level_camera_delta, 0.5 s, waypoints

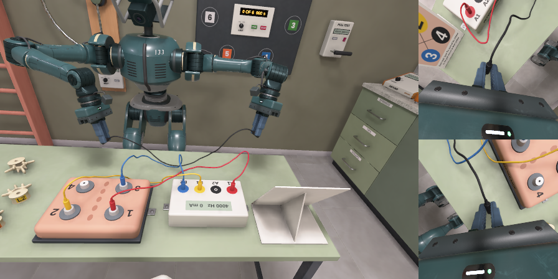R -331 435 644, 27 94 -20, -24 -13 -96, 12. L 203 379 674, -19 94 -29, -45 18 88, 12. Base. Camera 564, 5 53 84, 100 -9 0

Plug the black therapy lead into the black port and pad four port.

R479485419487515455488 L407479396475478541488 B500500500
